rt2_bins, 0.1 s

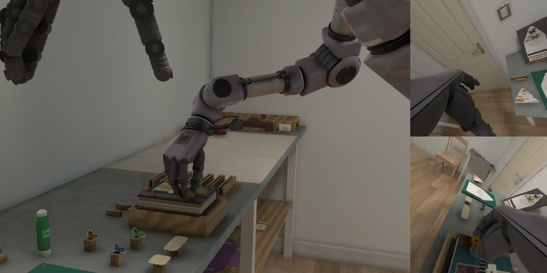R 344 -371 96, -1 0 -100, 74 67 -1, 16, tips 14 29 124, 22 61 125, 5 58 125, -11 40 62, -27 37 56. L 527 210 393, 0 -1 -100, -100 0 0, 96, tips 15 12 123, 26 -105 124, 5 -106 125, -16 -106 122, -40 -102 103. Base. Camera 515 620 407, -20 -96 -18, -98 20 1

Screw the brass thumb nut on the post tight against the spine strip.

0 128 128 128 129 128 87 252 128 128 128 128 128 128 128 128 128 128 128 127 128 128 128 128 128 128 128 128 128 0 128 128 128 128 128 128 128 128 128 128 128 128 128 128 128 128 128 128
